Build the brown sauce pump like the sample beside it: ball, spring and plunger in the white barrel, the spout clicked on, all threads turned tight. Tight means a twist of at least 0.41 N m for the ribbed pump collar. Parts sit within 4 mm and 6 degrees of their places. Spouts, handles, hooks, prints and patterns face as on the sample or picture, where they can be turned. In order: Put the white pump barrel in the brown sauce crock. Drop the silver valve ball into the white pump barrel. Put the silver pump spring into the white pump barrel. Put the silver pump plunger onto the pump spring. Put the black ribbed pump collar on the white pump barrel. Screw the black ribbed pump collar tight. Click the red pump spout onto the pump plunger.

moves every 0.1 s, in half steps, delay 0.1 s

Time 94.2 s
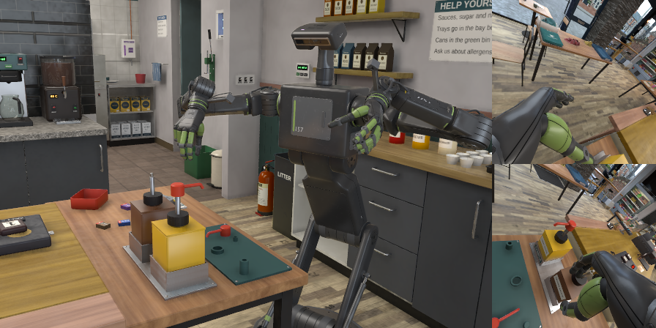C514 R463584595499600500474499403051t515514624i524580626m506580626r490541566l479539559e447559688 L564553534415546475463479590096t515512623i521394624m504394625r487393622l472396602e666556572

R542594530500432500500
R540596530498432500500
R540596530500432500500
R540596528500432500500
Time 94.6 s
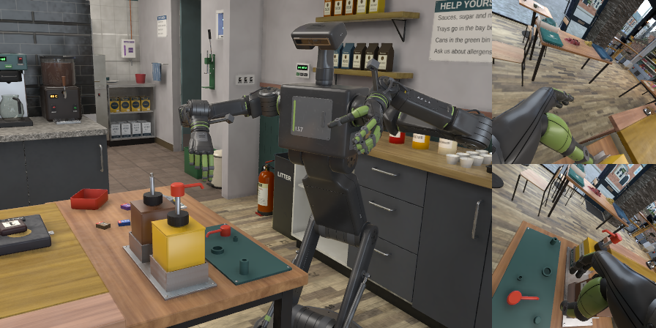C514 R474607602500600500533500405051t515514624i524580626m506580626r490541566l479539559e448570697 L564553535415546475463479590096t515512623i521394624m504394625r487393622l472396602e666556572

R539596526500432500500
R540594528500432500500
R536586526500438500500
R531578524500444502500
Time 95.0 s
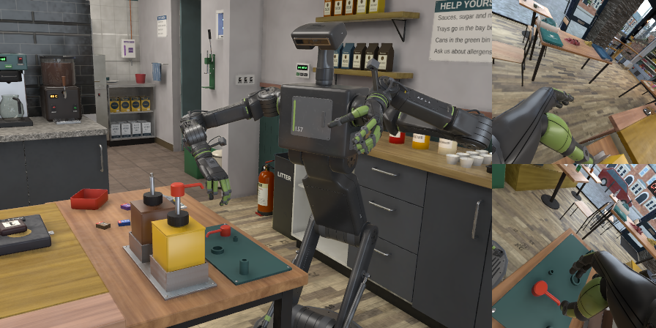C514 R481625607500600500571500429051t515514624i524580626m506580626r490541566l479539559e450577696 L564553534415546475463479590096t515512623i521394624m504394625r487393622l472396602e666556572

R523556519498458502500
R515532511498476500500
R506514506500488500500
hold
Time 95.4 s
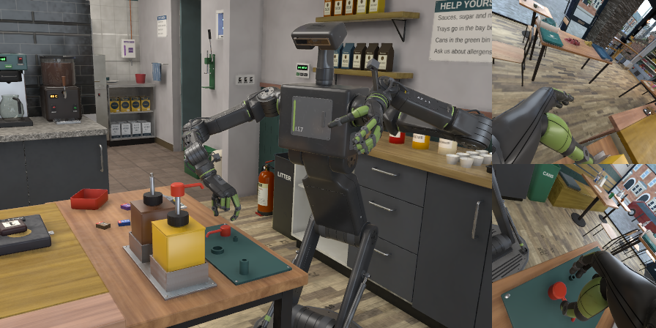C514 R487638611500600500589500455051t515514624i524580626m506580626r490541566l479539559e453583692 L564553534415546475463479590096t515512623i521394624m504394625r487393622l472396602e666556572

R500498502
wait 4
R500498500
hold
hold
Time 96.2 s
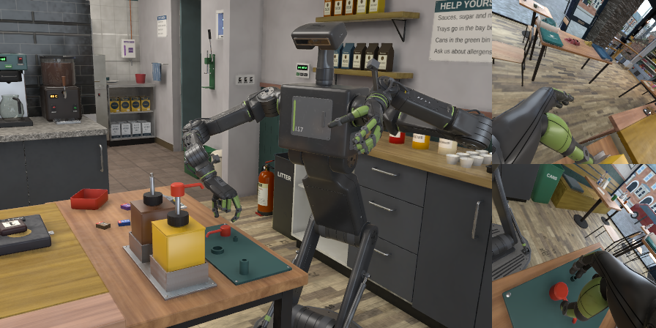C514 R487639611500600500590500457051t515514624i524580626m506580626r490541566l479539559e453583691 L564553534415546475463479590096t515512623i521394624m504394625r487393622l472396602e666556572

hold
R500510504
R500522506
R500536506
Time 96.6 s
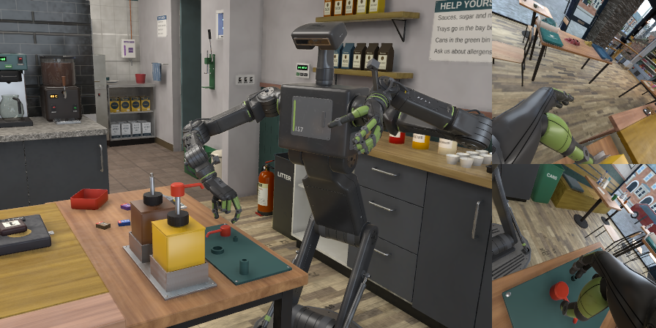C514 R487641611500600500590500457051t515514624i524580626m506580626r490541566l479539559e453584692 L564553534415546475463479590096t515512623i521394624m504394625r487393622l472396602e666556572

R500544504t500504500i500495500m500495500e506512500
R500538504
R500526504t500504500i500494500m500494500
Rt500504500i500494500m500494500
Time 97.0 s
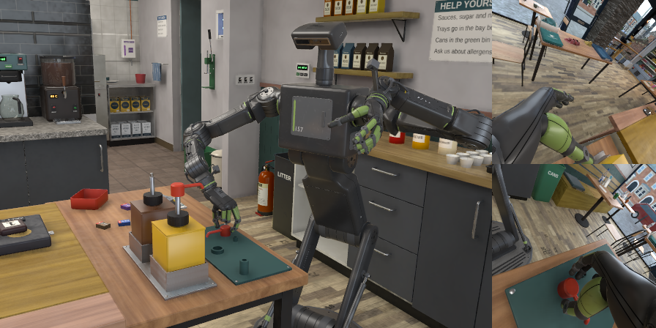C514 R487650612500600500590500457043t515517624i524575626m506575626r490541566l479539559e454587691 L564553534415546475463479590096t515512623i521394624m504394625r487393622l472396602e666556572

R500502502t500504500i500494500m500494500
Rt500504500i500494500m500494500
Rt500504500i500494500m500494500
Rt500504500i500494500m500494500
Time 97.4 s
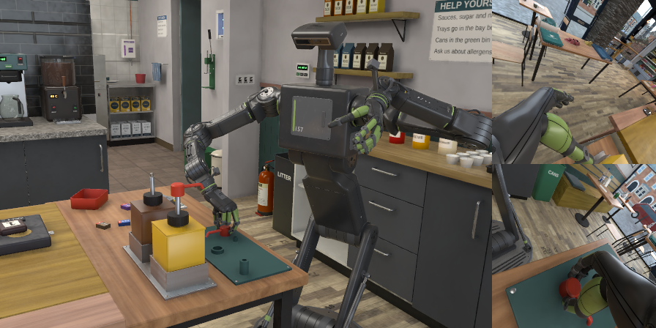C514 R487650612500600500590500457032t515521625i524567626m506568626r490541566l479539559e455587691 L564553534415546475463479590096t515512623i521394624m504394625r487393622l472396602e666556572

Rt500507499i499496499m500496499
Rt502525493i498489496m500490495r500500498l500500498
Rt504539484i497483493m500483491r500500497
Rt505543481i497480492m499481490r500500497l501500497
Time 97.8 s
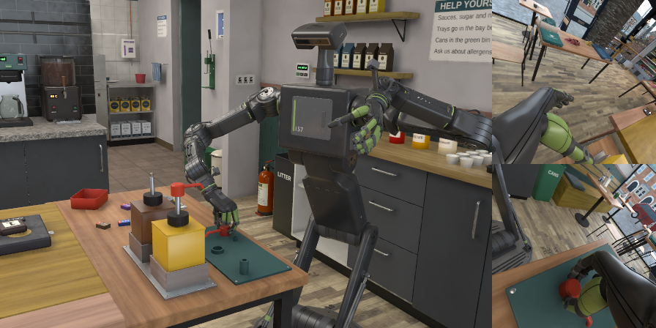C514 R487650612500600500590500457028t515523624i524566625m506566625r490541564l479539558e455587691 L564553534415546475463479590096t515512623i521394624m504394625r487393622l472396602e666556572

Ri497478492m499479491r500500497
Rt504541482m499479490r500500497l501501498
Rr500500497l500500498
R500496502i497477491r500500497l500500498
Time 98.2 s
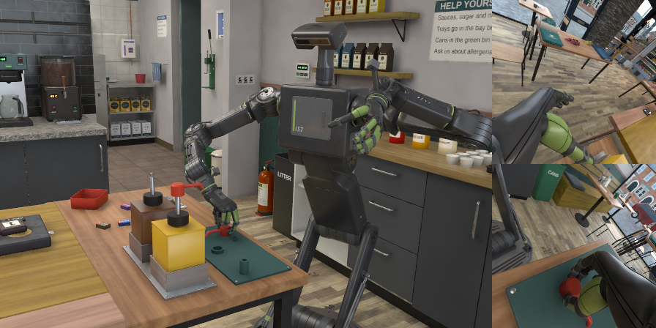C514 R487650612500600500590500457027t516525624i523566625m505567625r490540561l479540555e455587691 L564553534415546475463479590096t515512623i521394624m504394625r487393622l472396602e666556572

R500484502
R500470502500502500500r500501497l500501498
R494450498500512500500
R488434495500524500500
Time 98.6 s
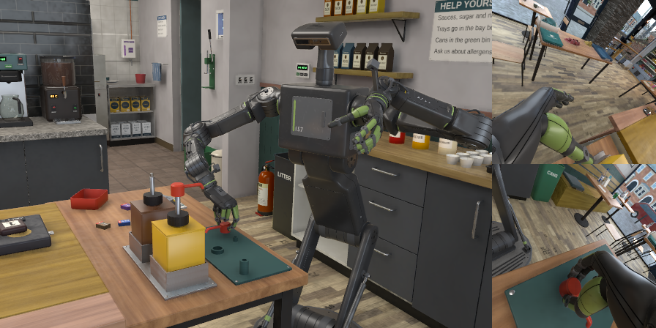C514 R487646612500600500589500455027t516525624i523566625m505566625r490541558l479540553e454586692 L564553534415546475463479590096t515512623i521394624m504394625r487393622l472396602e666556572

R481432489500540500500r499501499l500501499
R473438483500556500500
R469440482498566498500
R467438480498570498500t503540482r500501499
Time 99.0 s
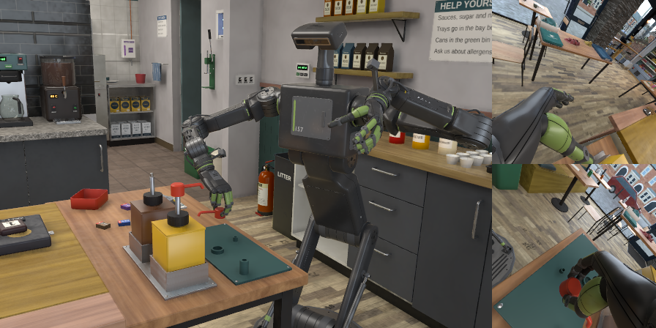C514 R482632608500600500569500427027t516525624i523566625m505566625r490542556l478541552e451580696 L564553534415546475463479590096t515512623i521394624m504394625r487393622l472396602e666555572

R467436480500572500500
R469436480500572500500e490470503
R469434480500572498500
R467436480500572498500
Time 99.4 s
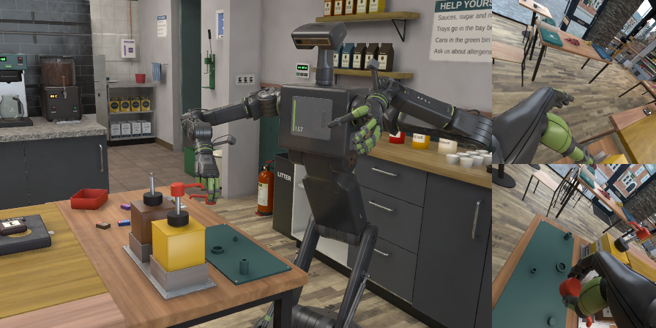C514 R473617602500600500514500401027t515525624i523566625m505566625r490543556l478542551e449573699 L564553535415546475463479590096t515512623i521394624m504394625r487393622l472396602e666556572

R469438478500570498500
R469438478500572498500
R467440478500572500500
R463444476500570500500
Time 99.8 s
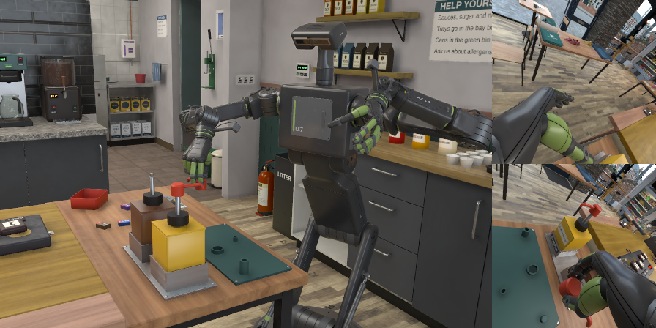C514 R467605598500600500467500406027t515525624i523566625m505566625r490543556l478542551e448571693 L564553534415546475463479590096t515512623i521394624m504394625r487393622l472396602e666556572

R461448474500570498500
R458452472500572500500
R456454472500572500500e514472425
R454458470500572500500e520466421
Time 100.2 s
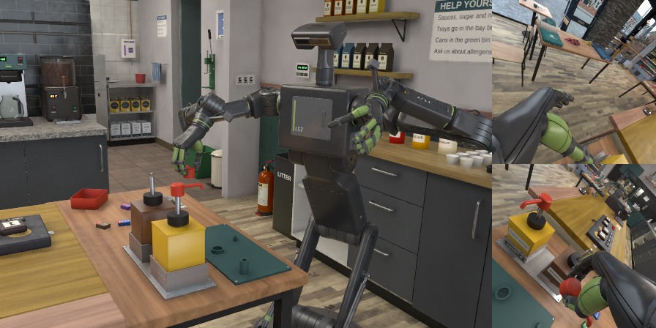C514 R456593590500600499419500442027t515525624i523566625m505566625r490543556l478542551e451565675 L564553534415546475463479590096t515512623i521394624m504394625r487393622l472396602e666556572

R452462469502572500500
R450466467502570500500
R446470465500570500500
R446472465500570500500
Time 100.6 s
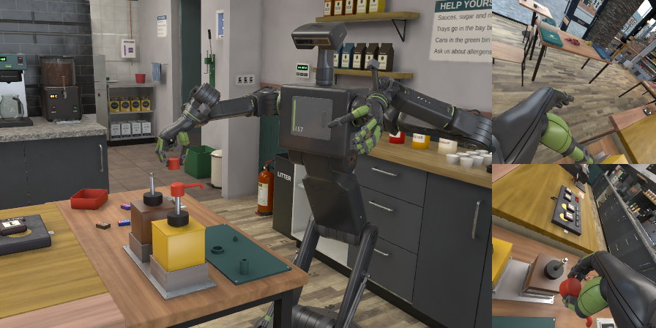C514 R446586583500600500401500486027t515525624i523566625m505566625r490543556l478542551e455560661 L564553534415546475463479590096t515512623i521394624m504394625r487393622l472396602e666555572

R450476469500562500500
R457478474500554500500t502540482l500500499
R467484482500542500500
R477490489498528502500
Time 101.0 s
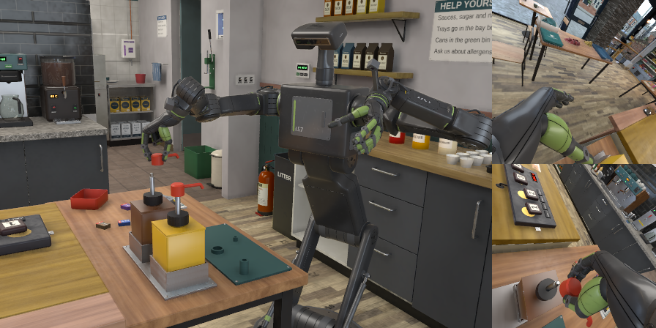C514 R435581576501600501406501535027t514525624i523566625m505567625r490543556l478542551e470550641 L564553534415546475463479590096t515512623i521394624m504394625r487393622l472396602e666555572

R488494497498514502500
hold
R498498502
hold
